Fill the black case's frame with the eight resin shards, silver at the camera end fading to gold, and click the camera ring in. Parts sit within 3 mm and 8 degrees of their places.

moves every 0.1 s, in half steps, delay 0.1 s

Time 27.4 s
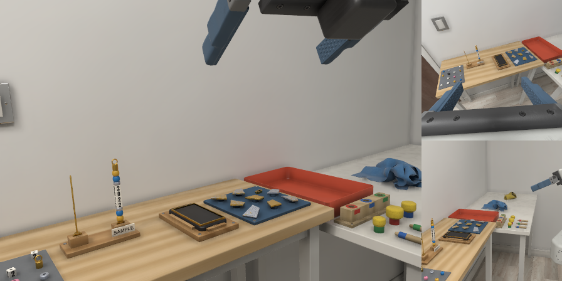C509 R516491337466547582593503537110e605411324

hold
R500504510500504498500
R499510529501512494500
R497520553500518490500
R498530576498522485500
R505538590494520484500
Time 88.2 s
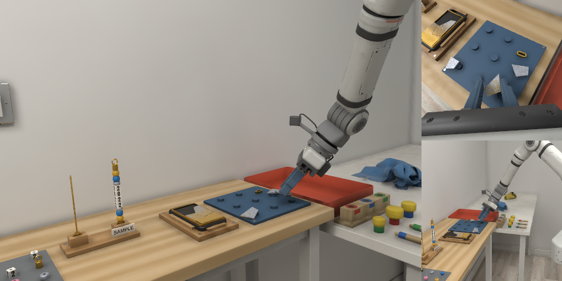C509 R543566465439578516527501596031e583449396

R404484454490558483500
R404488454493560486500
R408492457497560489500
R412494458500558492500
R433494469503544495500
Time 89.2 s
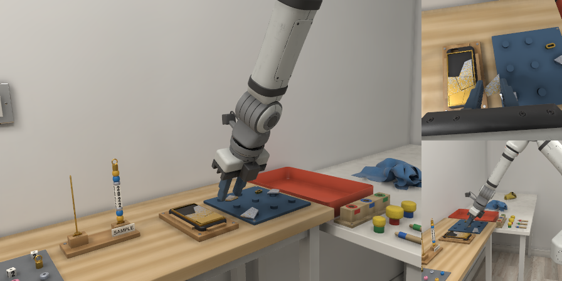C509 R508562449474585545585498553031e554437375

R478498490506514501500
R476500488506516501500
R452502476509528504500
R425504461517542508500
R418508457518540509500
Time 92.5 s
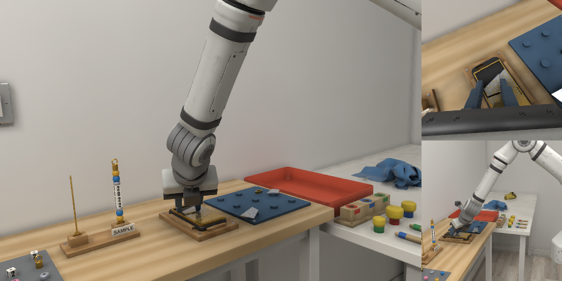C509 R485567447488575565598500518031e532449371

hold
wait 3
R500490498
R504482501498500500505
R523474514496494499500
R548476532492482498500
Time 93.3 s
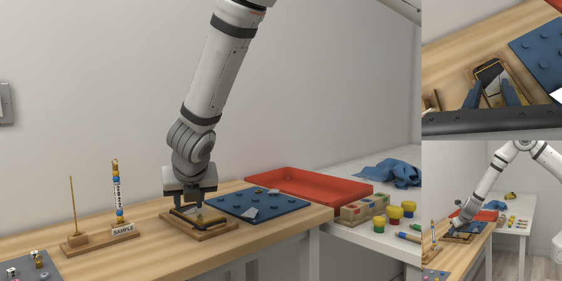C509 R485566447488576564598500518037e533448370

R572480551488464499500
R581482557484452498500
R563488544488458499500
R537494526494474501500
R522502510496484499500
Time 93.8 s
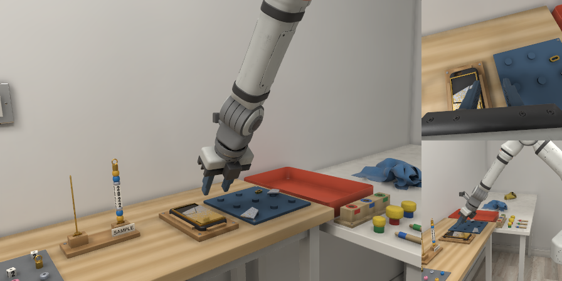C509 R501561458472582550588502547042e549442378

R520502509498486500500
R519498515500486502500
R517496514499486504500
R518498513499486504500
R520500511500486502500
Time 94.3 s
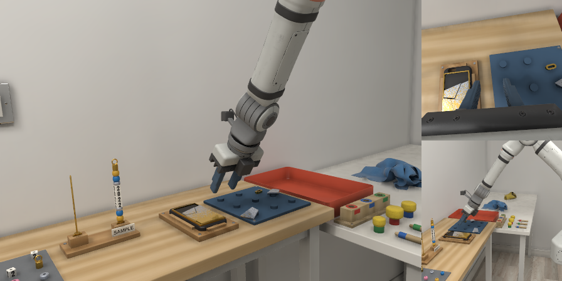C509 R506561461466583545582503557042e554442381

R521500514500484502500
R539500526499468504500
R564498542501450506500
R582500553504438509500
R584502554506434510500
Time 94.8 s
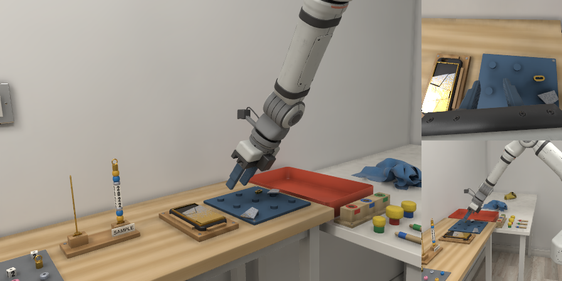C509 R516561468452581533563505577042e563444387

R582508551508434510500
R582510551510438509500
R574514543510450509500
R557514535509462506500
R536512521505478503500
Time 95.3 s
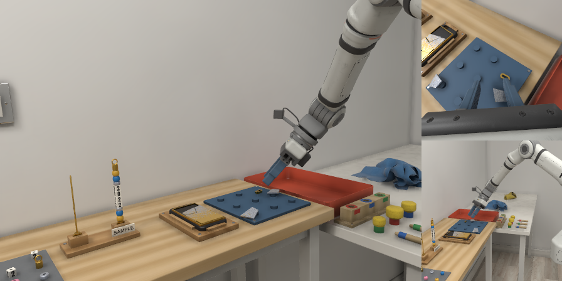C509 R536563480435576510517502599042e580458402

R521510513
R509504506502500500500
hold
hold
R500500500500500500500
hold
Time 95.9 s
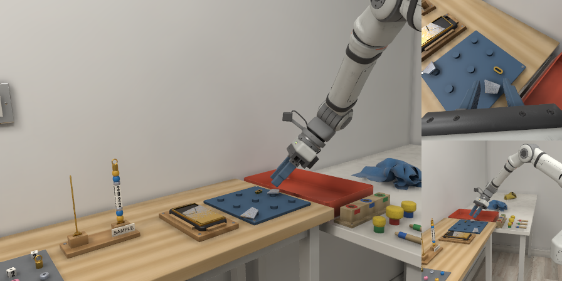C509 R540565483434575507511500599042e584464405

R496504499
R490514498
R486522499
R488522499
R492516500
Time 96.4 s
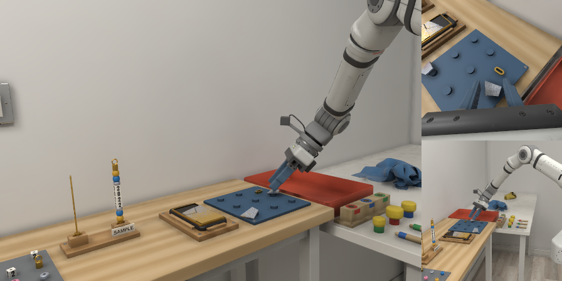C509 R538568483434575507510500599042e583466406

R496510499
R500506500500498500500
hold
hold
hold
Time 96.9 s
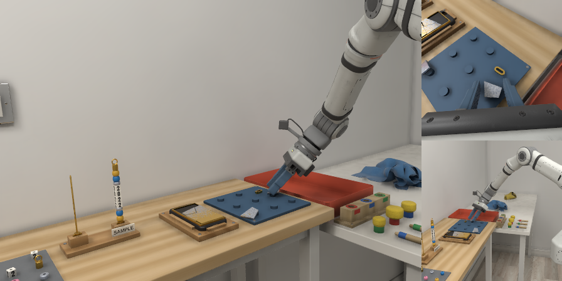C509 R537570483434575507510500600042e583468407

R500498500500500500497
hold
hold
R500500500500500500497
hold
R500500500500500500497
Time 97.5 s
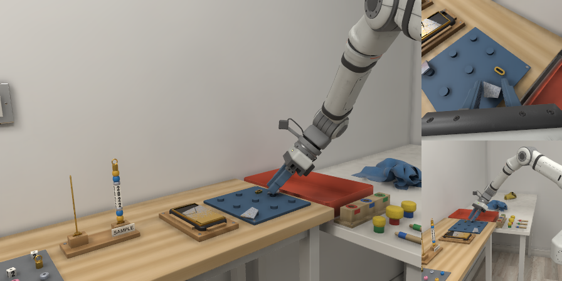C509 R537570483434575507510500600036e583468407

hold
R500500498500500500497
hold
hold
R500500500500500500496
R500500500500500500508
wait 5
R500490500
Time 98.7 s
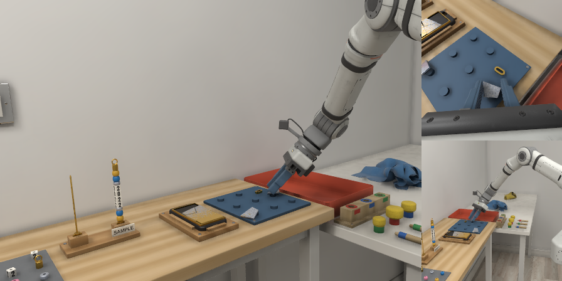C509 R537570483434575507510500600033e583468407

R497482497
R480472489501504502500
R459470475501508504500
R435472461501516506500
R420474449501522506500
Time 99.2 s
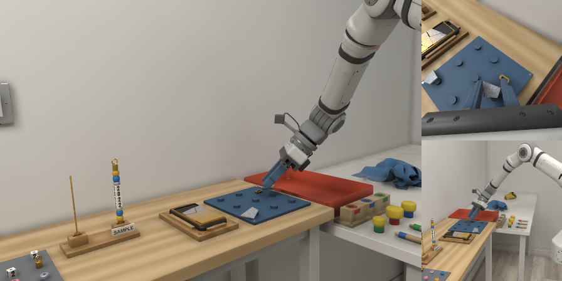C509 R532565480433573509513499599033e581463404

R411480445499528506500
R409484445499528504500
R409492445500528500500
R411496445500526498500
R411500445499524496500
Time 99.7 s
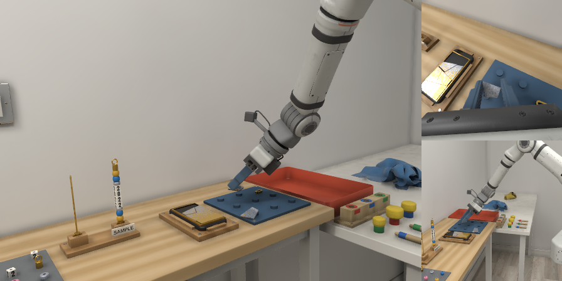C509 R510561466434571525536500593033e568451394

R414506446497520495500
R427510455497514495500
R447512466499508496500
R467510482
R482508489
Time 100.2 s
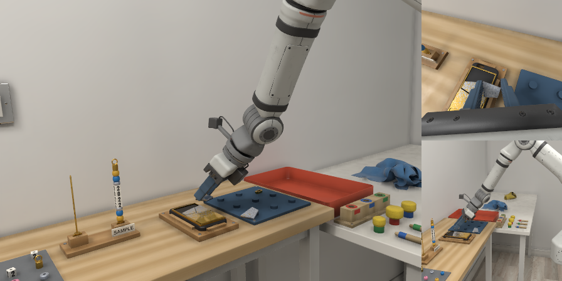C509 R492563455441574533548500588033e554447386

R493504496
hold
hold
R483502504
R467504508498502500500
R462506511
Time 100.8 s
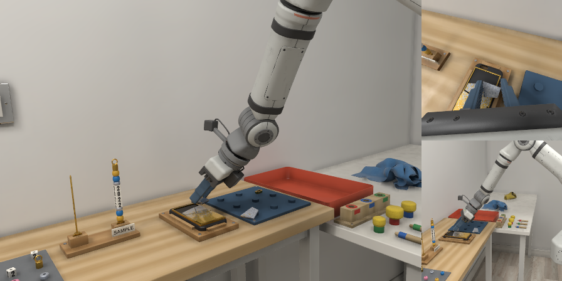C509 R490564455441574533548500588033e552448385

R472506512
R485508509
R492510506
R497512503
R500510502
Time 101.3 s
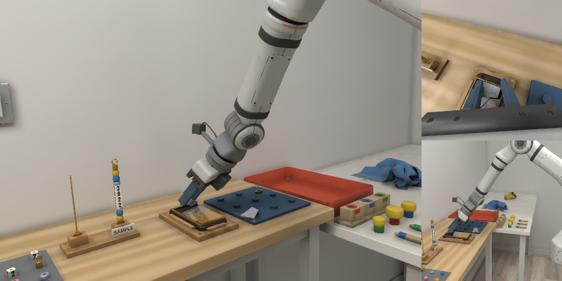C509 R484566457441574532549500587033e549452387

R502508500
R503504503
R505500503
hold
hold
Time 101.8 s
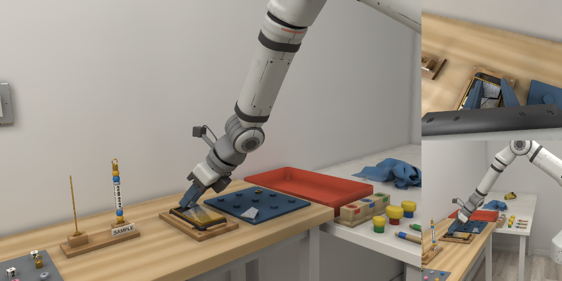C509 R484568458441574532549500587033e548453387

hold
R500500500500500500510
R500500500500500500506
hold
hold
hold
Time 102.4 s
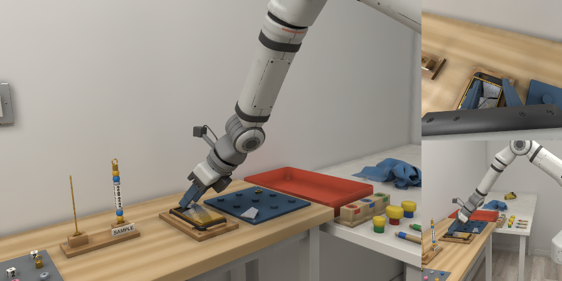C509 R484568458441574532549500587039e549453388

hold
R500492500
R502482499500500498505
R518474492501502494500
R539474485501506488500
R559478477501508478500
R572484474503512470500
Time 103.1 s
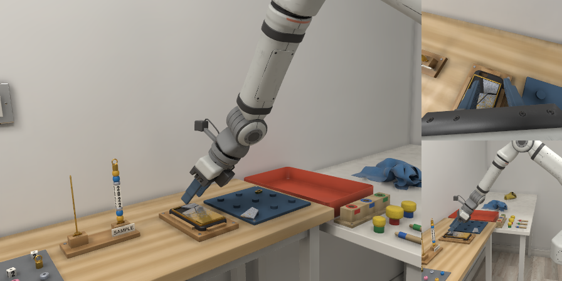C509 R487564457445576534550498587044e550448385

R579490472506512468500
R581498471510514467500
R584506469510514467500
R582512469510512467500
R570516474507510473500
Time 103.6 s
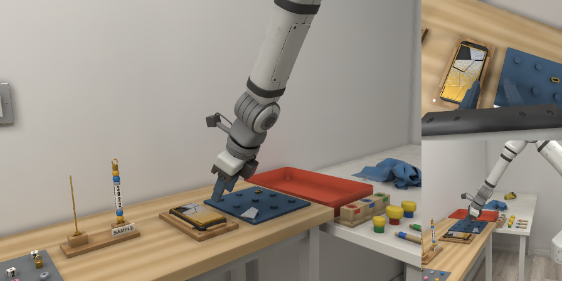C509 R506562450470585543556479580044e554438376

R557520479505508479500
R536518486501504488500
R521514491499502494500
hold
hold
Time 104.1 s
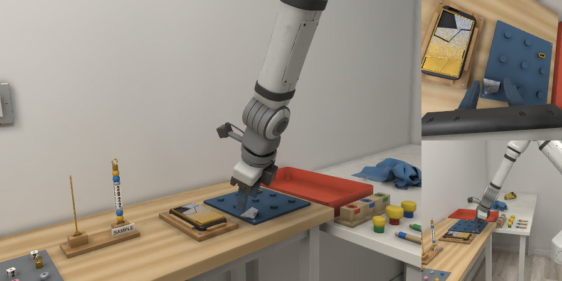C509 R519565446486587548556468576044e554437375

hold
hold
R496512507
R495522513500502500500
R494526515
